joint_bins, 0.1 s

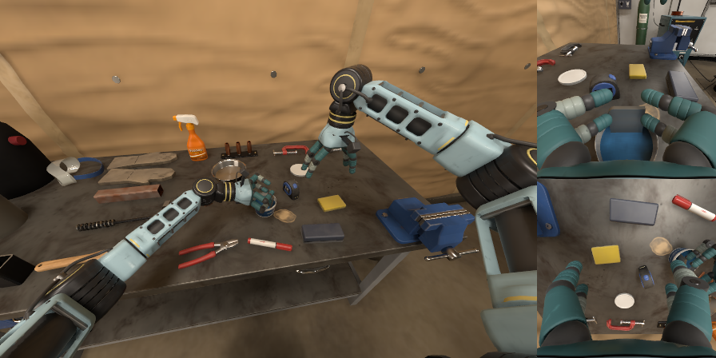R joints 100 46 -81 84 -85 107 129, 523 -252 202, 0 0 -100, 0 100 0, 112, tips 19 -66 131, 19 66 131, -19 66 131, -19 -66 131. L joints 54 18 -59 69 119 -46 17, 566 -99 86, 10 -96 -25, -99 -10 0, 30, tips 19 23 109, 19 -23 109, -19 -26 110, -19 26 110. Torso joints 705. Camera 139 -15 515, 75 -12 -65, -16 -99 0

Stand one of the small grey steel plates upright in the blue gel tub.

128 128 128 128 128 128 128 255 128 128 128 128 128 128 128 128 128 128 128 128 127 128 128 127 128 128 127 70 128 128 128 128 128 128 128 129 128 128 128 128 128
